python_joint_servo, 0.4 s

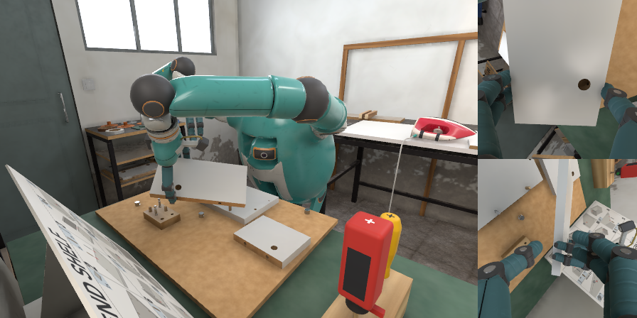R joints 119 61 -56 119 91 -68 30, 465 29 235, 34 57 -75, 35 66 66, 36, tips 0 -27 146, 12 26 147, -12 26 147. L joints 127 47 -89 53 -39 98 75, 563 77 164, -38 -40 -83, 66 51 -55, 104, tips 0 61 146, 12 -60 147, -12 -60 147. Torso joints 391. Base. Camera 874 567 391, -69 -64 -32, -67 74 -3
right.servo_j([2.069, 1.061, -0.976, 2.077, 1.594, -1.194, 0.518])
right.gripper.move(0.036)
right.move_thumb(0.000, -0.027, 0.146)
right.move_index(0.012, 0.026, 0.147)
right.move_middle(-0.012, 0.026, 0.147)
left.servo_j([2.209, 0.818, -1.562, 0.927, -0.679, 1.713, 1.315])
left.gripper.move(0.104)
left.move_thumb(0.000, 0.061, 0.146)
left.move_index(0.012, -0.060, 0.147)
left.move_middle(-0.012, -0.060, 0.147)
torso.move(0.391)
base.move(0.000, 0.000, 0.000)

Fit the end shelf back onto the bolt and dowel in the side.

right.servo_j([2.062, 1.089, -0.969, 2.131, 1.518, -1.170, 0.671])
right.move_thumb(0.000, -0.028, 0.146)
left.servo_j([2.173, 0.852, -1.520, 0.959, -0.512, 1.640, 1.579])
left.gripper.move(0.088)
left.move_thumb(0.000, 0.034, 0.147)
left.move_index(0.012, -0.038, 0.148)
left.move_middle(-0.012, -0.039, 0.149)
